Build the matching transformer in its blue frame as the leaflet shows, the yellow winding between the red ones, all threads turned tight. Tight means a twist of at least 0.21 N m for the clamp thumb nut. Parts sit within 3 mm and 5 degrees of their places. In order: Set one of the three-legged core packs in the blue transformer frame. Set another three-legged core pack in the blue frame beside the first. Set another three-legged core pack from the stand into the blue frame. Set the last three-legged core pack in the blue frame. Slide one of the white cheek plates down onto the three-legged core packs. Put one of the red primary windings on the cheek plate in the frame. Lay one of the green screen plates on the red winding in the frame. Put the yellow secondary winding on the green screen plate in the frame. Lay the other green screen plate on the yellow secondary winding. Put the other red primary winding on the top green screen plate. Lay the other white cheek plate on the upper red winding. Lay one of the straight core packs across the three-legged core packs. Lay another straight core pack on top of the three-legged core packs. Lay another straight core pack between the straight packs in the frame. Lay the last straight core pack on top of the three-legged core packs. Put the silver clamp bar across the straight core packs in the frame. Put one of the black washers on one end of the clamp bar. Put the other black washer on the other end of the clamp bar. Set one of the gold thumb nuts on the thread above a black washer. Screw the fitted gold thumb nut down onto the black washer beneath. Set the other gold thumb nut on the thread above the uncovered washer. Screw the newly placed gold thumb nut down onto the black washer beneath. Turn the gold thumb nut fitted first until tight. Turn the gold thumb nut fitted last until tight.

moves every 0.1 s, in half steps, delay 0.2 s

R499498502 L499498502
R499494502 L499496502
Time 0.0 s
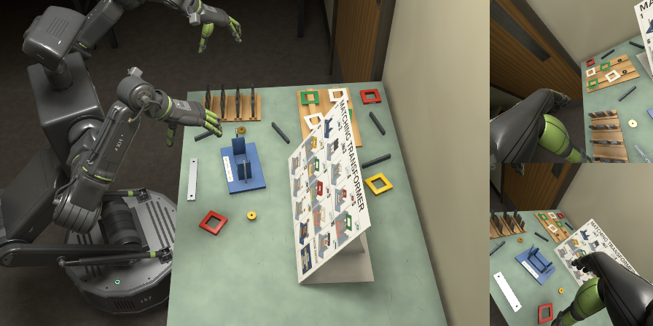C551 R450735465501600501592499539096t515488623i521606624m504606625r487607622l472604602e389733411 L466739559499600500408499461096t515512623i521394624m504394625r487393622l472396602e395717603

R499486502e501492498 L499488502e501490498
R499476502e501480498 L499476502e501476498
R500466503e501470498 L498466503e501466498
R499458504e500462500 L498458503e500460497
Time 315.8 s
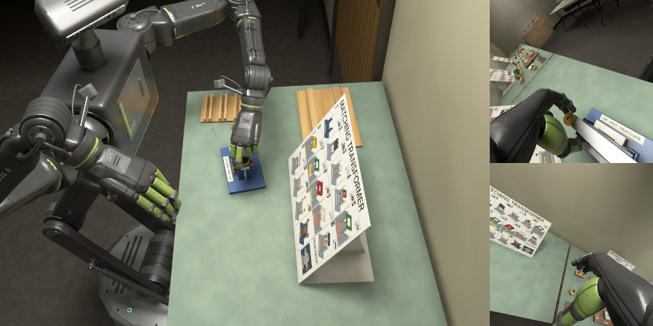C551 R440684379501600501598499480096t515488623i521606624m504606625r487607622l472604602e359683370 L477779487500600500534500594049t515483624i524424625m506413627r490460566l479461560e479718583

L546502533i500499500m499519497
L571500506m497522496
L577500476
L557502455m499499500
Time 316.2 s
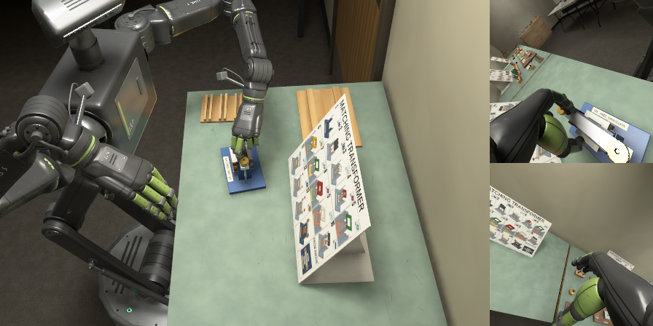C551 R439683381501600500598499480096t515488623i521606624m504606625r487607622l472604602e359682370 L484779494500600500535500594042t515483624i524424625m507428624r490460566l479461560e477718586

L518498441m500494502
L481496440m500493502e525490448
L460496474
L454498510
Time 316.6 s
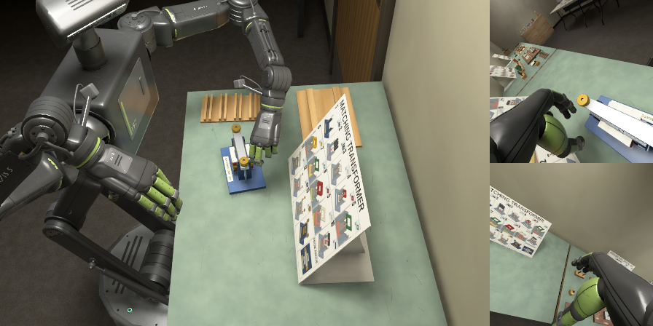C551 R441684380501600501598499480096t515488623i521606624m504606625r487607622l472604602e359683370 L490780482499600501535500594043t515483624i524424625m506426625r490460566l479461560e483718575

L457498510
L462498491499496502500t500499500
L476500489500472500500t500494500i500504500m500502500r500500499l500500499
L491500495500446500500t500490498i500505499m500504499r500500497l500500498
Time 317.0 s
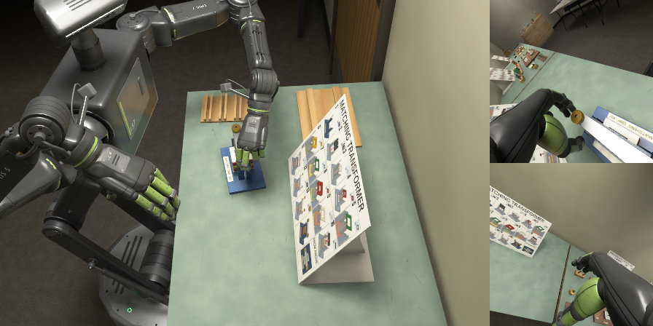C551 R440683380501600500598499480096t515488623i521606624m504606625r487607622l472604602e359682370 L481780481499600500533500594044t515483624i524423625m506424625r490460566l479461560e483717576

Re500500500 L496498502500434500500t500498500i500503500m500503500r499500500l500500501e492490517
L498498503500430500500t500498500i500502500l500500501e491530518
L498498503499426502500t500504501i500500501m500500501r500500502e493552510
L500498503499420502500
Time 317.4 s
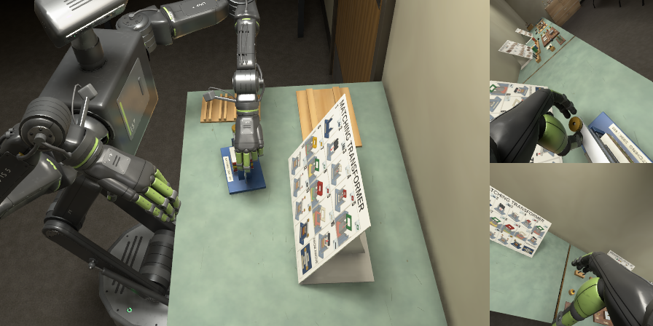C551 R440683380501600501598499480096t515488623i521606624m504606625r487607622l472604602e359683370 L480780480499600501490499600035t515477624i524427625m506427625r490460566l479461560e482717579

L502498501500416500500
L501496498500414497500
L501498498498412499500
L500498500500412500500e523528421
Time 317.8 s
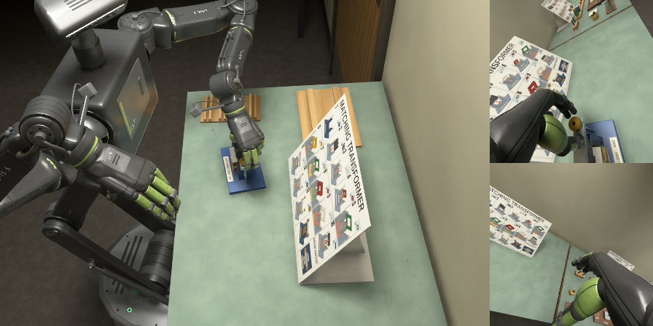C551 R440683380501600501598499480096t515488623i521606624m504606625r487607622l472604602e359683370 L480780481499600501436499576037t515479624i524427626m506427625r490460566l479461560e483726574

L499498502502420501500e523508417
L499498502501452498500
hold
L499500504
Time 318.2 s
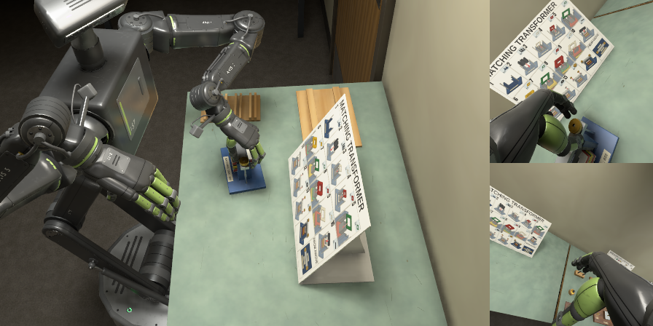C551 R440684380501600501598499480096t515488623i521606624m504606625r487607622l472604602e359683370 L480780480499600500406499534037t515479624i524427626m506427625r490460566l479461560e487729560

hold
hold
hold
L497498500
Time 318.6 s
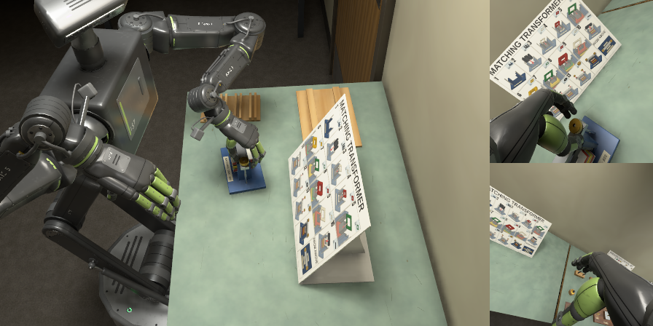C551 R440683380501600500598499480096t515488623i521606624m504606625r487607622l472604602e359682370 L480780481500600500406500533037t515479624i524427626m506427625r490460566l479461560e487729560

L496498502t500494500i500507500m500506500
Lt500488500i500514500m500512500
Lt500488500i500514500m500512500
Lt500497500i500508499
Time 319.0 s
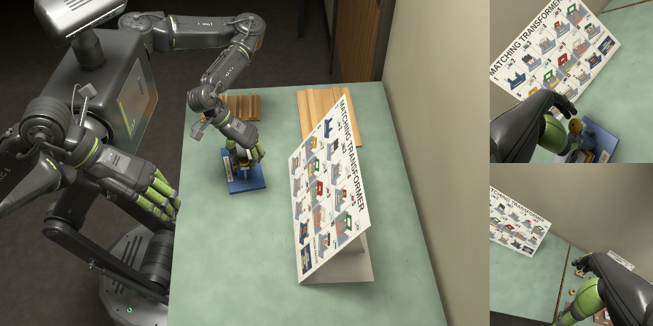C551 R440683380501600501598499480096t515488623i521606624m504606625r487607622l472604602e359682370 L480780480500600501406499533027t515475625i524433626m506432626r490460566l479461560e487729559

Lt500493498i499505498m500503498r500500499
Lt501480493i498511495m499508495r500500497l500500498
L498500503t503467487i497516494m499513493l501500497
Lt503464485i497518493m499515493r500500497
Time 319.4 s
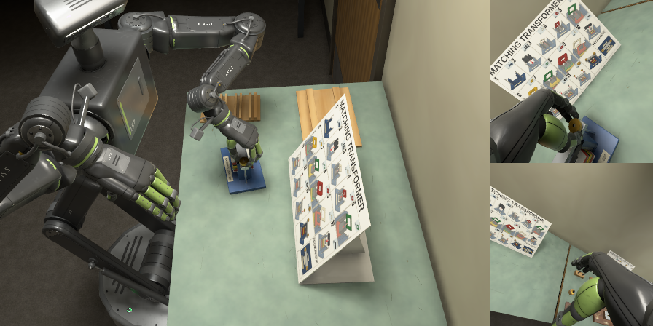C551 R440683380501600501598499480096t515488623i521606624m504606625r487607622l472604602e359682370 L480780480500600501406499533021t516473625i524438626m506437625r490460565l478461559e487729559

Lt503466486r500500497l501499497
Lr500500497
L500498503500506500500r500500497l500500498
L500498503500532500500r500500497l500500498
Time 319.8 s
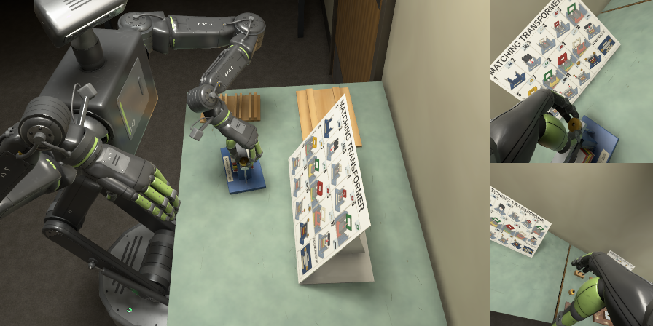C551 R440683380501600501598499480096t515488623i521606624m504606625r487607622l472604602e359682370 L479780480500600501406499533018t516471624i525438626m506438625r490460561l479460555e487730559

L500498503500560500500
L500498503500576500500t501467486r500499497l500499498e484468571
L500498503500578500500
L499498502498566499500t496468486i496518493l500499498
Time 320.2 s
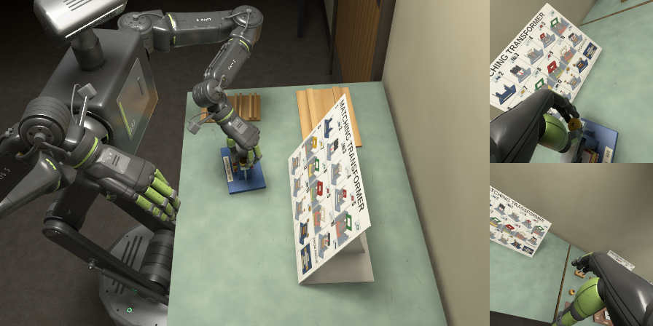C551 R440683380501600501598499480096t515488623i521606624m504606625r487607622l472604602e359682370 L479780480499600501423499564017t521471624i525438626m505438624r490460559l479460553e485726570

L499498502497554500500
L499496502500548500500t494468486m500513494r499499499l500499499
L500498503500546500500
L500498503498534499500
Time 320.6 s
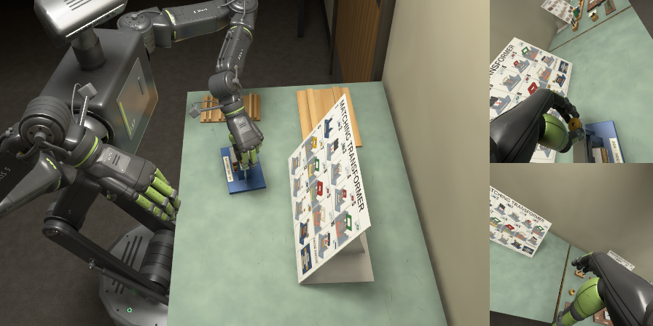C551 R440683380501600501598499480096t515488623i521606624m504606625r487607622l472604602e359683370 L479780480499600501457499590017t521471624i525439626m505438624r490459557l478459551e482721577

L500496503497522500500t494468486r500498499
L500498503500518500500
L500498503500518500500t493468486
L500498503500516500500
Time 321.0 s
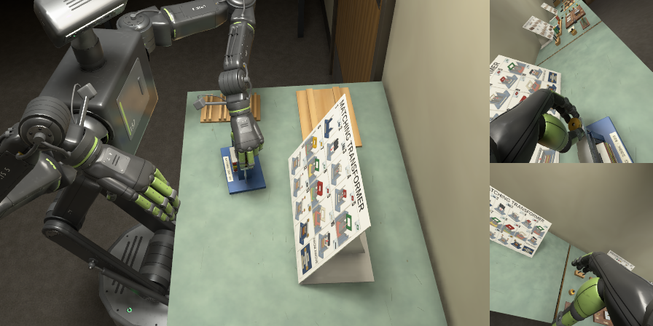C551 R440683380501600501598499480096t515488623i521606624m504606625r487607622l472604602e359683370 L479780480499600500475499597017t521471624i525438626m505438625r490457556l478458551e481719579

L500498503500516500500e502486494
L500498503500516500500t493468487
L500498503500516500500
L500498503500516500500t492468487
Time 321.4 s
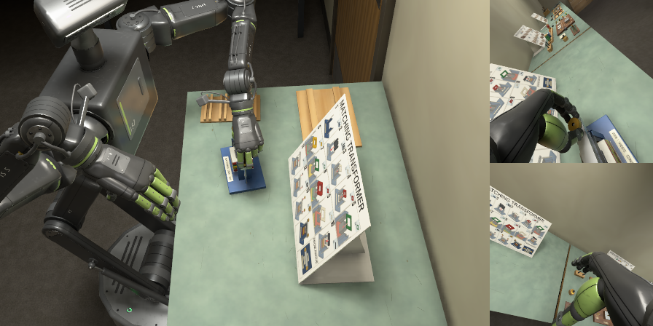C551 R440683380501600501598499480096t515488623i521606624m504606625r487607622l472604602e359683370 L479780480499600500486500599017t519471624i525439626m505438625r490457556l478458551e481717579

L502498501500516500500
L502498501500516500500
L500498503500516500500
L499498502501516498500
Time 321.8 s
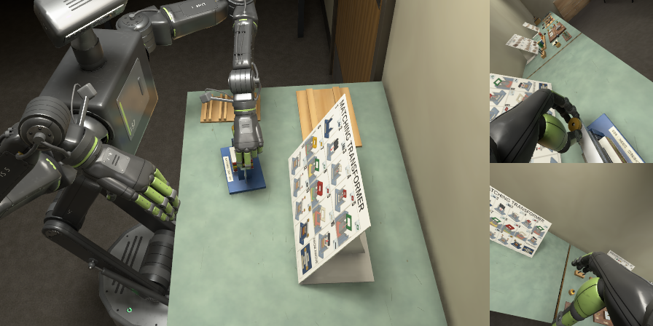C551 R440683380501600501598499480096t515488623i521606624m504606625r487607622l472604602e359683370 L479780480499600500497500600018t513471624i525438626m505438625r490457556l478458551e482716579

L499498502501516498500
L499498502500516500500t501468487
L500498503500518500500
L499498502500518500500
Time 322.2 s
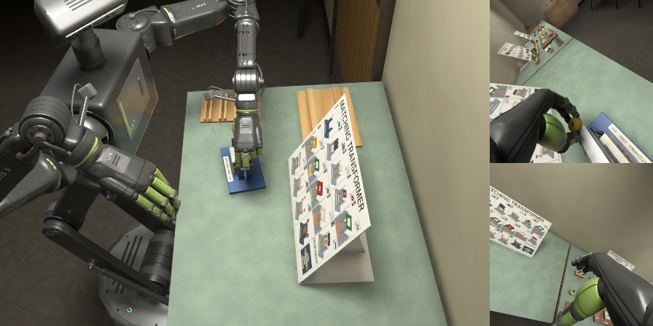C551 R440683380501600501598499480096t515488623i521606624m504606625r487607622l472604602e359683370 L479780480499600501508499600018t512471624i525438626m505438625r490457556l478458551e482716578

L499498502500516500500i495519492
L499498502500516500500e503500492
L499498502500516500500
L500498503500516500500
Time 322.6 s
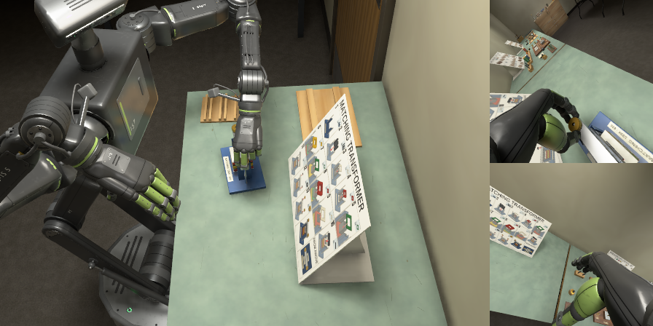C551 R440683380501600501598499480096t515488623i521606624m504606625r487607622l472604602e359683370 L479780480499600501520500598018t513471624i524438626m505438625r490457556l478458551e482717577

L499498502500516500500
L499498502500516500500
L500498503500518500500t500467486i497521492m501512494
L499498504498518499500
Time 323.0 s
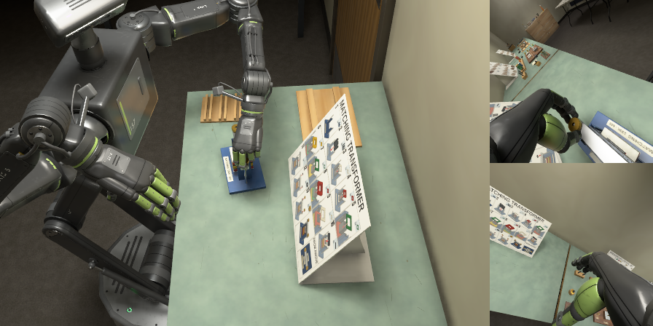C551 R440683380501600501598499480096t515488623i521606624m504606625r487607622l472604602e359683370 L479780480499600501530500595018t514471624i523437626m505439625r490457556l478458551e483718576

L498498503498516499500
L498498503500516500500
L498498503500516500500
L498498503500516500500
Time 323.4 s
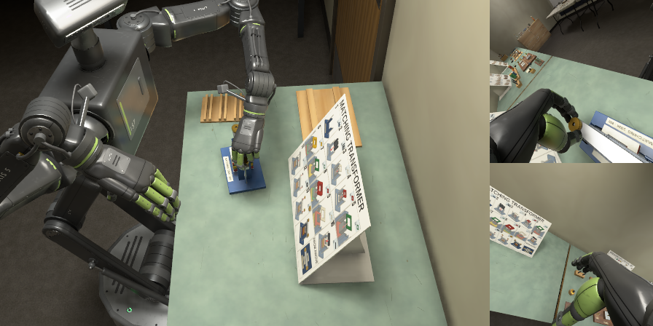C551 R440683380501600501598499480096t515488623i521606624m504606625r487607622l472604602e359683370 L479780480499600500541500591019t515471624i523437626m507438625r490457556l478458551e483719575

L498498503500518500500e505500486
L498498503500530500500
L499498504500538500500
L499498502500494500500
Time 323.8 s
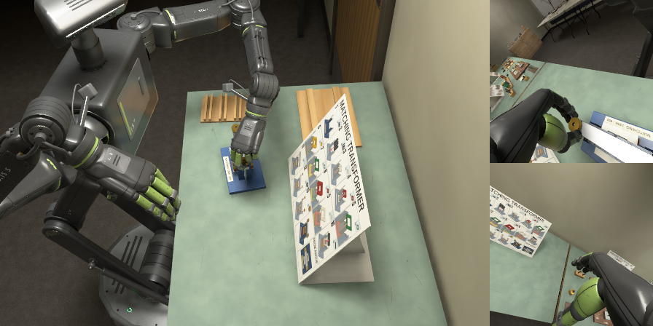C551 R440683380501600501598499480096t515488623i521606624m504606625r487607622l472604602e359683370 L479780480499600500554500584019t515471624i523437626m507438625r490457556l478458551e484720572

hold
hold
hold
Lt503468487m499514495
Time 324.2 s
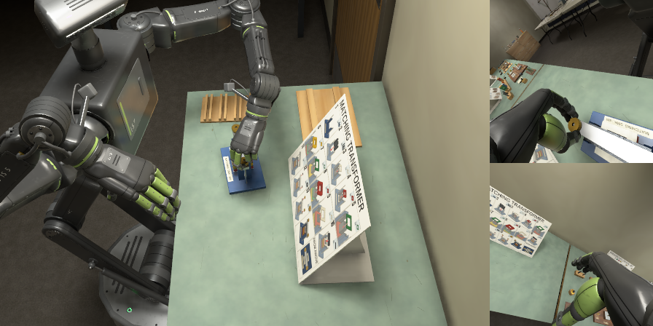C551 R440683380501600501598499480096t515488623i521606624m504606625r487607622l472604602e359682370 L479780481499600500552500585019t512471624i523437626m507437625r490457556l478458551e484720573

L499498502500502500500
L499496502498512499500
L500496500498524499500
L500498500500530500500
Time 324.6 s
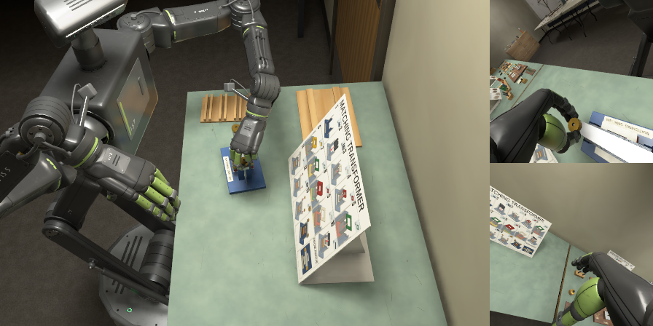C551 R440683380501600501598499480096t515488623i521606624m504606625r487607622l472604602e359683370 L479780480499600500555500584019t513471624i523437626m507437625r490457556l478458551e484721572

L499496502500530500500
L499496502500530500500e508496476
L498498503500532500500
L498498503501532498500
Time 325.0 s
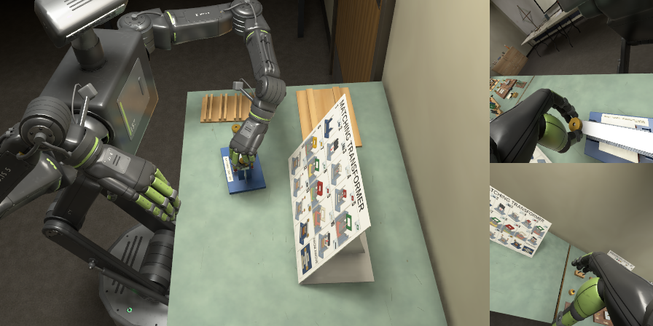C551 R440683380501600501598499480096t515488623i521606624m504606625r487607622l472604602e359683370 L480780480499600500571501570019t518472624i523437626m507439625r490457556l478458551e486722567

L498498503500530500500
L498498503500524500500t496467486m499511495
L496498505500516500500
L498498503500512500500t494467485m500510495
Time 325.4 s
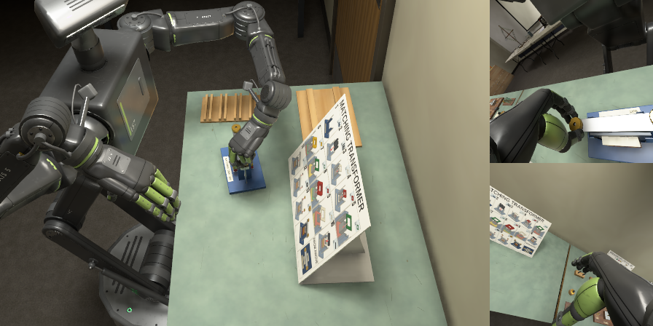C551 R440683380501600501598499480096t515488623i521606624m504606625r487607622l472604602e359683370 L480780480499600500584501554018t519472625i522437626m506440625r490457556l478458551e487723563

L498498503500510500500
R498498503 L498498503500510500500
L498498503500512500500t494467486
L498498503501520498500
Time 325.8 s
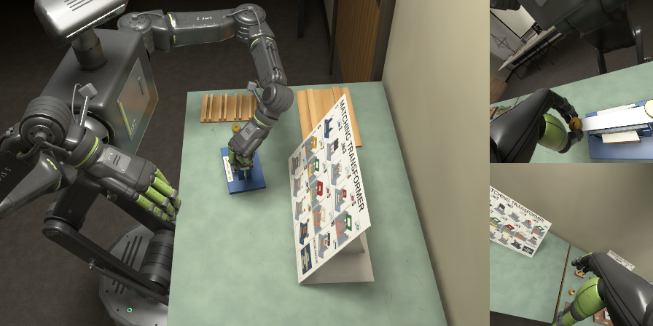C551 R440683380501600501598499480096t515488623i521606624m504606625r487607622l472604602e359683370 L480780480499600500588501548018t518471624i522437626m506439625r490457556l478458551e487723561

L498498503500526497500
L498498503500520500500
Lt493467486
hold
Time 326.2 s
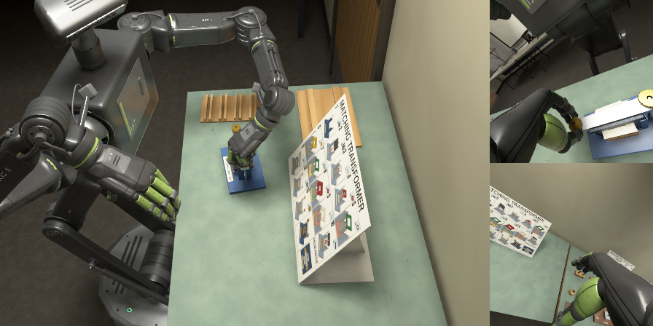C551 R440684380501600501598499480096t515488623i521606624m504606625r487607622l472604602e359683370 L479780480499600500593501536019t518471624i522437626m506439625r490457556l478458551e488723557

L498498503498500499500
hold
L498498503500500500500t492467486
hold
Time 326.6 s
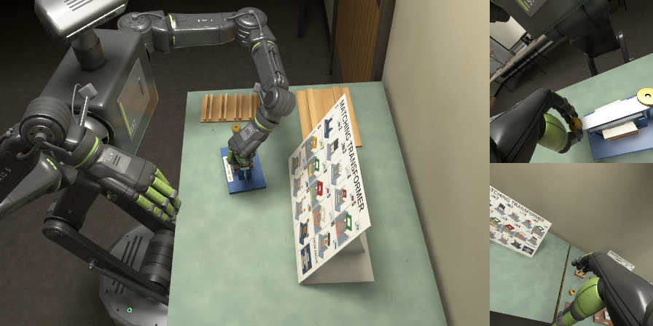C551 R440684380501600501598499480096t515488623i521606624m504606625r487607622l472604602e359683370 L479780480499600500593501536019t518472624i522437626m506439625r490457556l478458551e488723558

hold
Lt496483495i500511497m500505498
Lt501500500i500500501m500501500
Lt500502500i500498500m500498500
Lt499504500i499496500m500496500
Lt498509500i500489499m500489500r500501502l500501501
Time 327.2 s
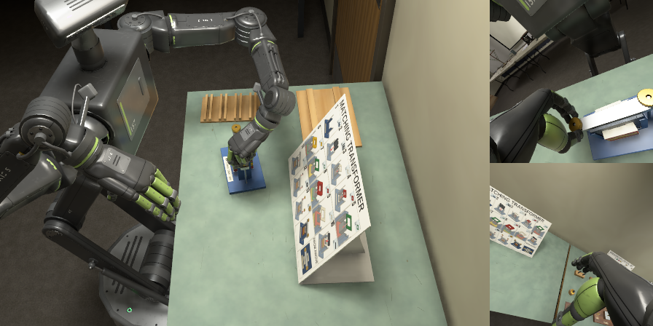C551 R440684380501600501598499480096t515488623i521606624m504606625r487607622l472604602e359683370 L479780480499600500593501537021t519473625i523436627m506439625r490457556l478458551e488723557

Lt497508500m500488500r500504504l500500503
Lt498504500i501495499m500492500r500501505l500501504
Lt498500499m501498500r500501503
L500492500r500499504l501502505
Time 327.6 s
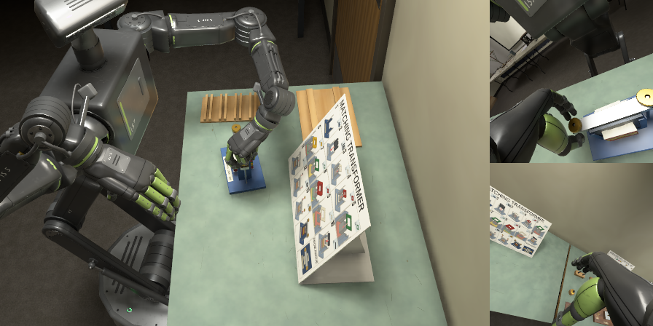C551 R440683380501600501598499480096t515488623i521606624m504606625r487607622l472604602e359683370 L479780480499600500593501536040t517481625i523426626m506427625r490459559l478459553e488723557

L499480502t499498500m500501500l501502503
L499468502r500499503l501501503
L498458503r500500502
L496458515500494500500t500502500i500498500m500498500l500500502
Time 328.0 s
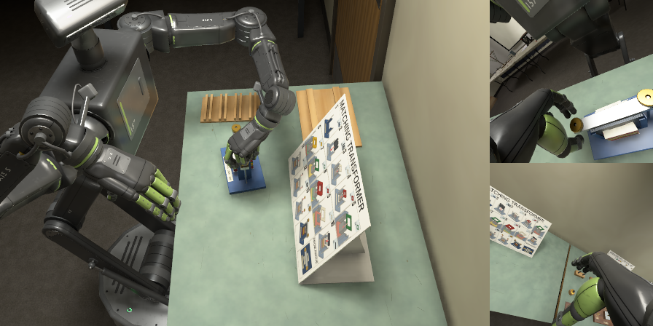C551 R440684380501600501598499480096t515488623i521606624m504606625r487607622l472604602e359683370 L479777480499600500593501536038t515480624i523427625m506427625r490459563l479461558e488722557

L494468538500484500500r500501501l500500501
L492478550500476500500r500501501
L491482548500470500500e480484568
L491486544500466500500e477484566
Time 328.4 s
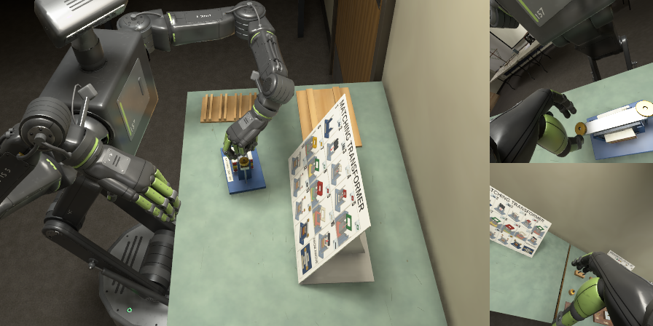C551 R440684380501600501598499480096t515488623i521606624m504606625r487607622l472604602e359683370 L479770485499600500590501543041t515481624i523425625m506425625r490459565l478461560e486719566

L491490541500464500500r500500501e474488563
L491494541500466500500
L491496544500466500500
L493500545500466500500
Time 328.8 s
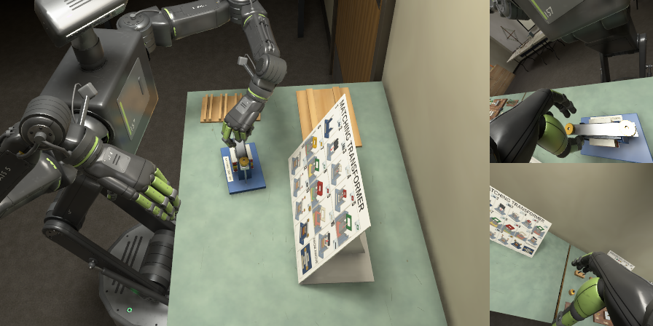C551 R440683380501600501598499480096t515488623i521606624m504606625r487607622l472604602e359683370 L477768494499600500577500564042t515482624i523425625m506425625r490460566l478461560e481716580

L491506544500466500500
L493512542500466500500
L494514541500466500500
L491516544500468500500
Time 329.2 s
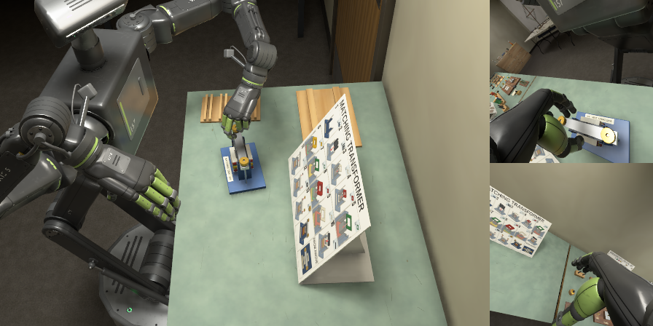C551 R440683380501600501598499480096t515488623i521606624m504606625r487607622l472604602e359683370 L476769503499600500558500581042t515482624i523425625m506425625r490460566l478461560e472716594

L491522548500472500500
L491518541500480500500
L496508522500490500500
hold
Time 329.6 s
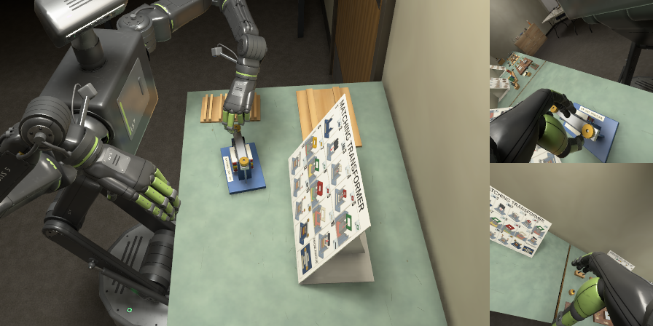C551 R440683380501600501598499480096t515488623i521606624m504606625r487607622l472604602e359683370 L474773512499600500538500592042t515482624i523425625m506425625r490460566l478461560e462718604

hold
hold
hold
hold
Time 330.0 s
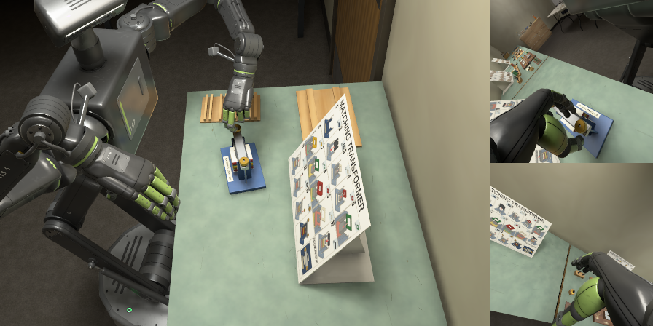C551 R440683380501600501598499480096t515488623i521606624m504606625r487607622l472604602e359683370 L474773513499600500536500593042t515482624i523425625m506425625r490460566l478461560e461718605

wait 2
L500514500
L500530500502500501500e505504496
L500532500e506502495
L500520500500494500500t500499500i500501500
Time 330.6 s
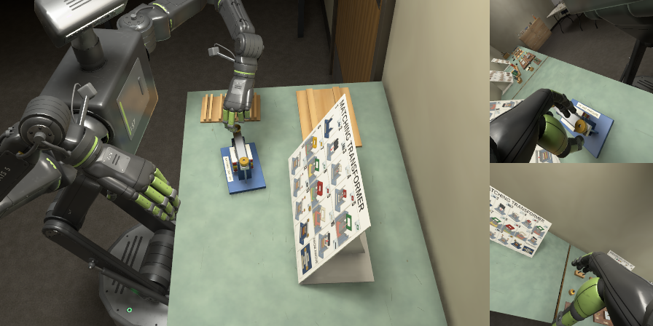C551 R440683380501600500598499480096t515488623i521606624m504606625r487607622l472604602e359683370 L474775513499600500536500593042t515482624i523425625m506425625r490460566l478461560e462718604

L499510502500466500500t500494500i500503500m500502500r500500499l500500499
L499502502500436500500t500499500i500501500m500500501r500501500l501500500
L498498503498422499500t500494499i500503499m500503499r500500499l501500499
L498498503498424499500t500501500i501500500m500501500r500500501l500500501
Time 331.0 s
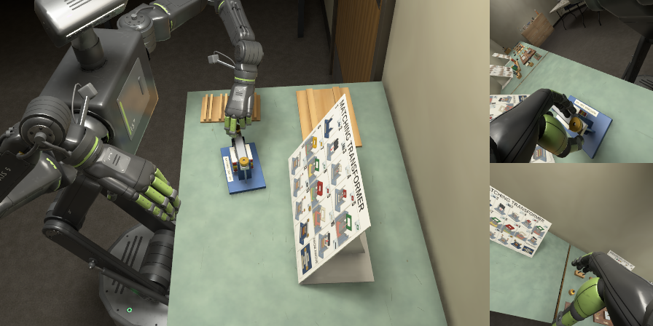C551 R440684380501600501598499480096t515488623i521606624m504606625r487607622l472604602e359683370 L474780513499600501520499598038t515479624i523426625m506426625r490460566l478461559e459718607

L500496500498450499500
L501496498500480500500
L501500498500496500500
L500500500
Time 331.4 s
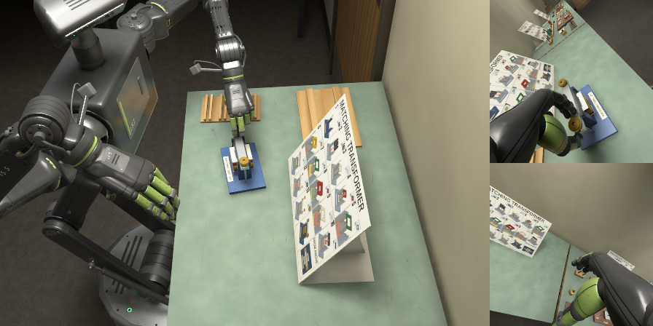C551 R440683380501600500598499480096t515488623i521606624m504606625r487607622l472604602e359683370 L474779513499600500477499597036t515478624i524427625m506427625r490460566l478461560e455718609

Li499500500
hold
hold
hold
L500500503
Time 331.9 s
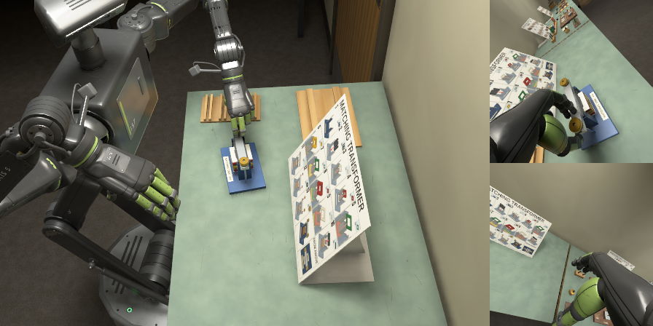C551 R440683380501600500598499480096t515488623i521606624m504606625r487607622l472604602e359683370 L474779513499600500476499597037t515479624i523426625m506427625r490460567l478461560e455718609

hold
hold
L499500502
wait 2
L499498502
Lt500490500i500511500m500511500
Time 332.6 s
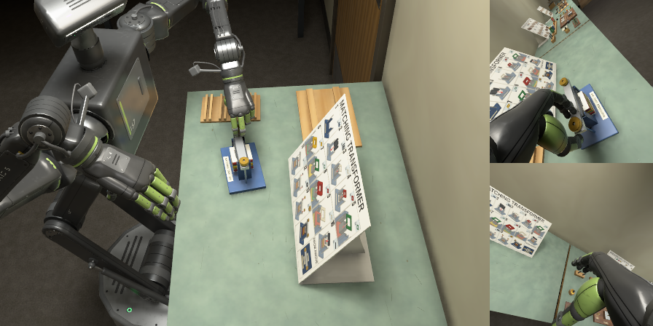C551 R440683380501600500598499480096t515488623i521606624m504606625r487607622l472604602e359683370 L474780513499600500476499597037t515479624i523426625m506427625r490460567l478461560e455719610

L499498502t500489500i500512500m500512500
Lt500489500i500513500m500512500
Lt500497499i500503499m500501499r500500499l501500499
L499500502t502485495i499508497m500506496r500500497l501500498
Lt503473489i498513494m499512493l501500497
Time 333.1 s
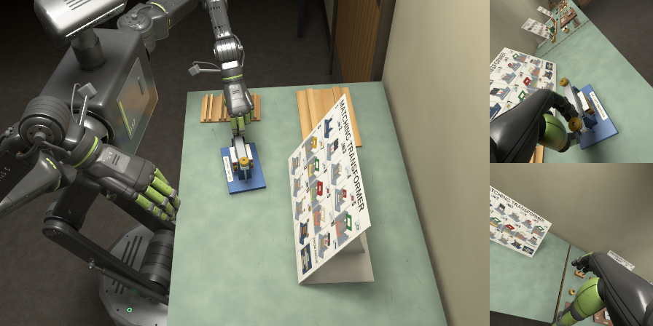C551 R440683380501600501598499480096t515488623i521606624m504606625r487607622l472604602e359683370 L474779513499600500476500597022t515472625i524435627m506436626r490460567l478461560e454718610

Lt504469487i497516494m499515493r500500497
Lt504468487i497517494m499516493r500500497l501500497
L500498500500514500500r500500497
L500498500502544501500r500500497l500500498
